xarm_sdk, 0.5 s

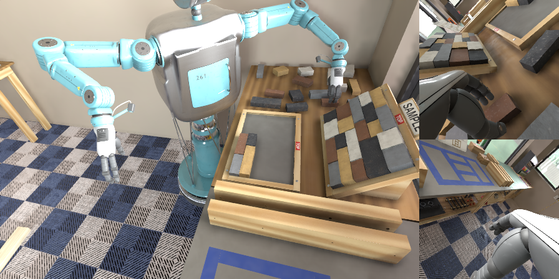R 380 -475 164, 0 -1 -100, 91 -42 0, 96, tips 15 -12 123, 21 106 124, 4 106 125. L 382 519 33, 0 0 -100, -78 63 0, 46, tips 15 -16 125, 21 -78 126, 4 -78 125. Base. Camera 1003 -420 715, -68 30 -67, 48 87 -10
right.set_servo_cartesian([380.1, -474.6, 163.8, 179.8, 0.2, 65.0])
right.set_gripper_position(850)
right.move_thumb(15.0, -12.0, 123.1)
right.move_index(21.2, 105.6, 124.3)
right.move_middle(4.0, 106.3, 125.3)
left.set_servo_cartesian([381.8, 519.1, 32.7, 179.9, 0.1, -129.2])
left.set_gripper_position(411)
left.move_thumb(15.1, -16.3, 124.6)
left.move_index(21.4, -77.7, 125.7)
left.move_middle(4.0, -77.8, 125.3)
base.move(0.0, 0.0, 0.0)

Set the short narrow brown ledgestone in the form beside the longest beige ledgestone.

right.set_servo_cartesian([380.2, -474.6, 163.7, 179.8, 0.2, 65.0])
left.set_servo_cartesian([381.7, 518.8, 17.5, 179.9, 0.2, -129.2])
left.set_gripper_position(317)
left.move_thumb(15.2, -24.2, 124.7)
left.move_index(21.0, -72.8, 125.7)
left.move_middle(4.0, -75.1, 125.3)
base.move(0.0, -0.2, 0.0)
